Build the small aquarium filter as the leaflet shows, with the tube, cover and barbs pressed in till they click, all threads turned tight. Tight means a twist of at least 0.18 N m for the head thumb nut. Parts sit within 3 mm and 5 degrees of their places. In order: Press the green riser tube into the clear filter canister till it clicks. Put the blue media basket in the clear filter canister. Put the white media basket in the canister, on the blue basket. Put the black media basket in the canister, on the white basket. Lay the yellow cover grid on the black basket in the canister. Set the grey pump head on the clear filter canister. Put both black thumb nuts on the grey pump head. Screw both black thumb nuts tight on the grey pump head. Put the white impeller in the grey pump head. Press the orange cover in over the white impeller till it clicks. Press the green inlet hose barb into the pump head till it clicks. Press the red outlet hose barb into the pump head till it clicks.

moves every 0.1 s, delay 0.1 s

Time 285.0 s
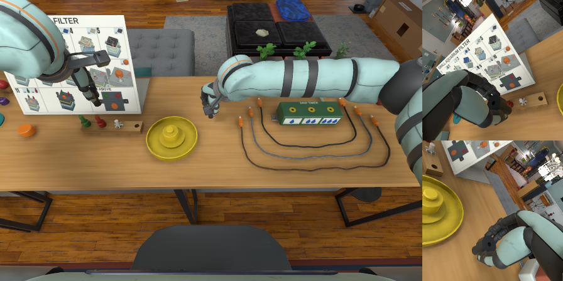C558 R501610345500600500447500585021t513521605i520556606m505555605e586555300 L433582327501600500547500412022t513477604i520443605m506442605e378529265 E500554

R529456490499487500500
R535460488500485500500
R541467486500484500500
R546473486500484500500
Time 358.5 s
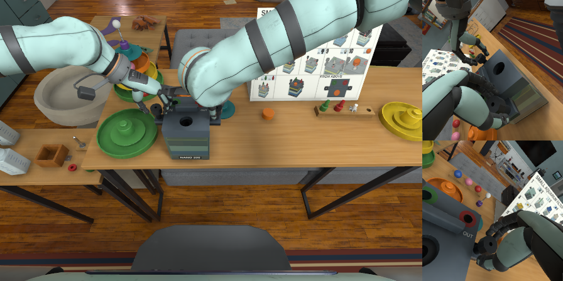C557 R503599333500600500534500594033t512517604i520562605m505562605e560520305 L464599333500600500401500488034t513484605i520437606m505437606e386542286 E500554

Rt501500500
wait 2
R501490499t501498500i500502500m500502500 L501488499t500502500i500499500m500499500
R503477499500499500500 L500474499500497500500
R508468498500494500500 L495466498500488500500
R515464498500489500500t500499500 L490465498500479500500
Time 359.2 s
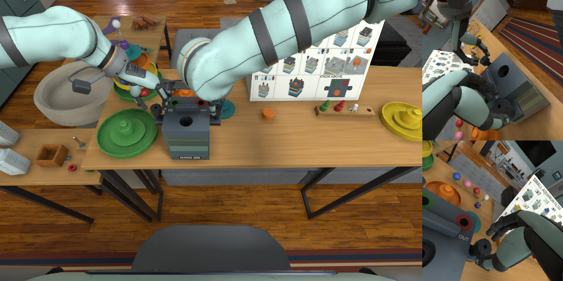C557 R504592333500600500532500595036t513515604i520564605m505564605e565514302 L463591333500600500401500483036t513485605i520436606m505436606e384537283 E500554

R526471498500486500500 L484473498500473500500
R534480498500484500500 L478485499500471500500
R539489500500483499500 L474494500500470500500
R542496501500483499500 L472500500500470500500
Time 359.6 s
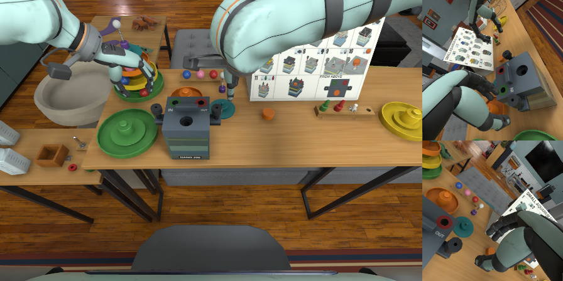C557 R515580333500600500510500599037t513515604i520564605m505564605e587514296 L454581333500600500416500445037t513485605i520436606m505436606e379530273 E500554

R545501500500483500500 L470503500500471500500
R547503499500483500500 L470505499500472500500
R550505499500483499500 L472506499500475500500
R551507499499484499500 L474505499500479500500
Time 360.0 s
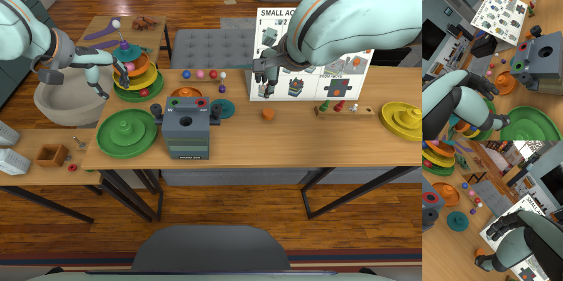C557 R535580333500600500484500599037t513515604i520564605m505564605e611523282 L440582333500600501448501415037t513485605i520436606m505436606e374529262 E500554

R549508499499485500500 L478505499499484501500
R546507499500487500500 L484503499499489501500
R540505500500489499500 L491502500500494500500
R533505500500491499500
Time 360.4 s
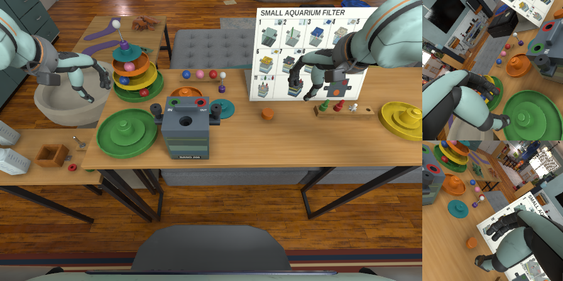C557 R556583333499600500463500593037t513515604i520564605m505564605e624528265 L431584334500600500467500405037t513485605i520436606m505436606e372529259 E500554

R525504500500494499500
R517502499500496499500
R509501499
hold
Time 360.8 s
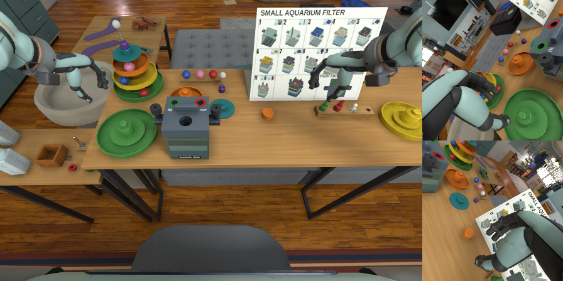C557 R566584334500600500455500589037t513515604i520564605m505564605e627529259 L431584334500600500468500405037t513485605i520436606m505436606e372529259 E500554

R500500499500500500500
hold
R499501498
hold
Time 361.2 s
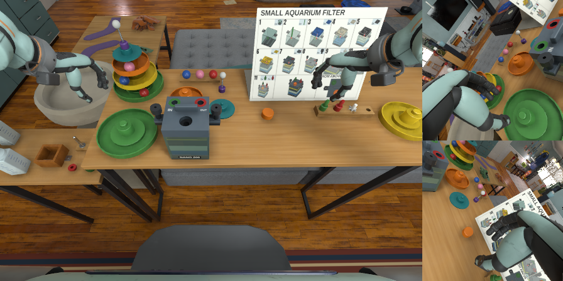C557 R567584334500600500455500589037t513515604i520564605m505564605e627529259 L431584334500600500468500405037t513485605i520436606m505436606e373529259 E500554

hold
hold
L499501499
R499501499
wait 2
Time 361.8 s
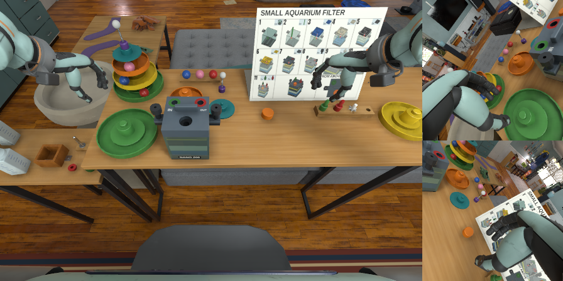C557 R566584334500600500455500589037t513515604i520564605m505564605e627529259 L431584334500600500468500405037t513485605i520436606m505436606e372529259 E500554

hold
B500498500
B501493500
B502485500
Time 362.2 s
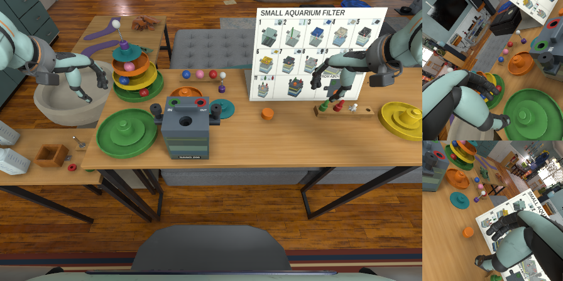C557 R567583334501600500455500589037t513515604i520564605m505564605e628529260 L431584334501600500468500405037t513485605i520436606m505436606e374529259 E500554

B503476500
B504469501
B505462501
B506455500
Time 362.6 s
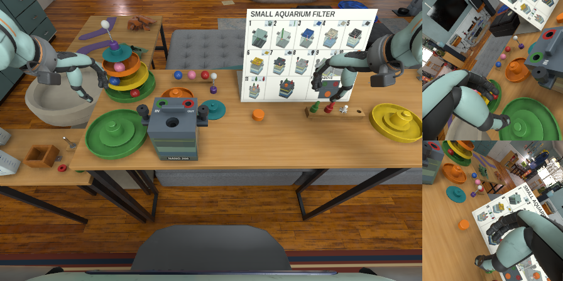C557 R567584334500600500455500589037t513515604i520564605m505564605e628529259 L432584334501600500468500405037t513485605i520436606m505436606e374529260 E500554

B506449500
B507445501
B508440501
B508436501
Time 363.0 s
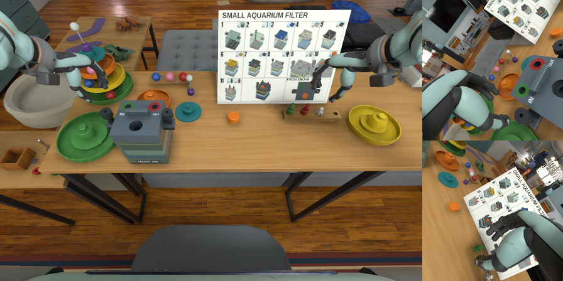C557 R567583334500600500455500589037t513515604i520564605m505564605e627529260 L431584334501600500468500405037t513485605i520436606m505436606e373529259 E500554

B508434501
B509432501
B509431501
B508432501
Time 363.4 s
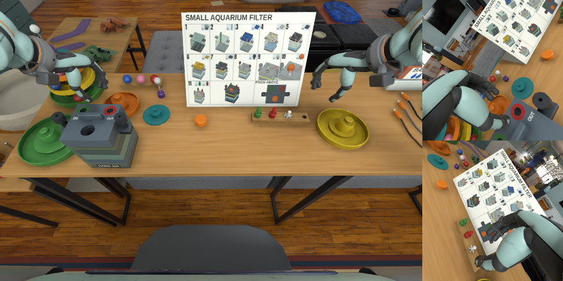C557 R566584333500600500455500589037t513515604i520564605m505564605e627529259 L431584334500600500468500405037t513485605i520436606m505436606e372529259 E500554

L500500498 B508433501
B507435501
B506438501
B505442501
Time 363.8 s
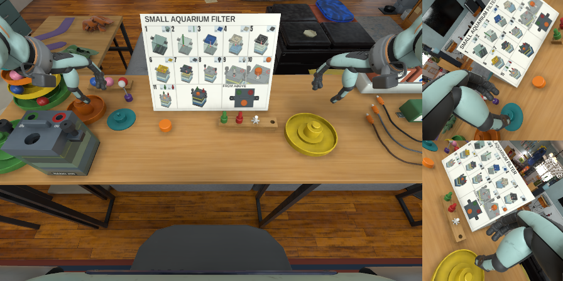C557 R566584330500600499455501589037t513515604i520564605m505564605e627528252 L431584330500600500468500405037t513485605i520436606m505436606e372528252 E500554

B505446501
B505452500
B505458500
B505465500
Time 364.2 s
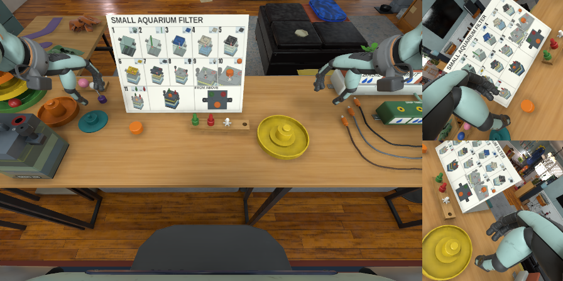C557 R566583328500600500455500589037t513515604i520564605m505564605e627527250 L431583329500600500468500405037t513485605i520436606m505436606e370527249 E500554

B505472500
B505480500
B503488501
hold
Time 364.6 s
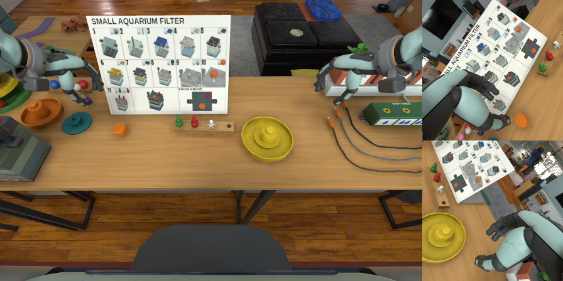C558 R566583328500600500455500589037t513515604i520564605m505564605e626527249 L430583328500600500468500405037t513485605i520436606m505436606e369527248 E500554

hold
hold
hold
hold
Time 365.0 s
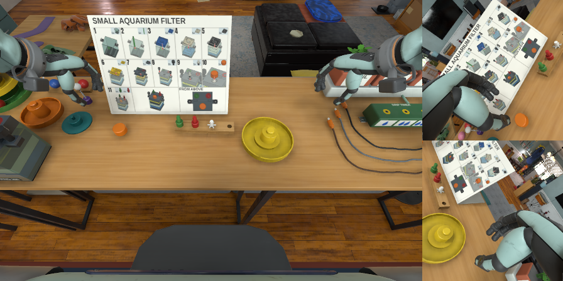C558 R566582328500600500455500589037t513515604i520564605m505564605e629527249 L431583328501600500468500405037t513485605i520436606m505436606e372527248 E500554

hold
hold
hold
hold
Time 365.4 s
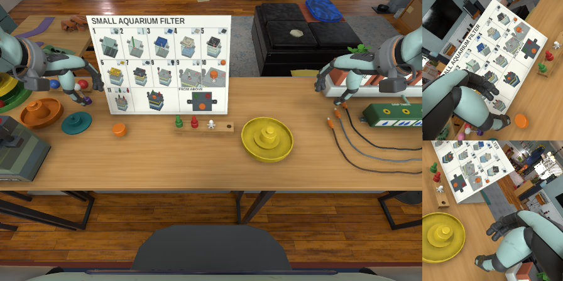C558 R566583328500600500455500589037t513515604i520564605m505564605e627527249 L431583328500600500468500405037t513485605i520436606m505436606e371527248 E500554

R498501497 L501501498t500499500i500502500m500502500
R499501498 L512501501i500502499m500502499
L526501504t500493499i499505499m500504499
L539500508t500497500i500503500
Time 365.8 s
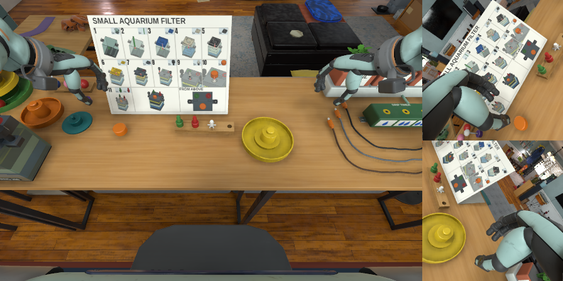C557 R566583328500600500455500589037t513515604i520564605m505564605e628527249 L437583329500600500468500405032t513483604i520439605m505438605e373527254 E500554

L548500510t500497500i500501500
L552502510t501492498i500504499m500504499
L554503510t500499500i500501500m500501500
L553506510t500494499i500504500m500503500e545502554
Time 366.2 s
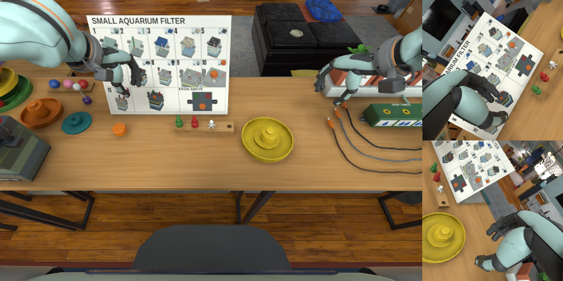C558 R566583328500600500455500589037t513515604i520564605m505564605e628527249 L459584335500600500468500405023t513477604i520442605m505442605e385526275 E500554

L552509509t499503501i500499501m500499501
L552513509
L550518510i500498500
L546525509
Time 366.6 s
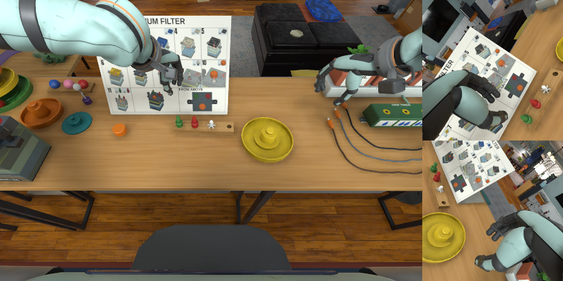C558 R566583327500600500455500589037t513515604i520564605m505564605e627527249 L482589340500600500468500405025t513479604i520442606m505441605e404527292 E500554

L541532508
L533540506
L524545503
L514542501
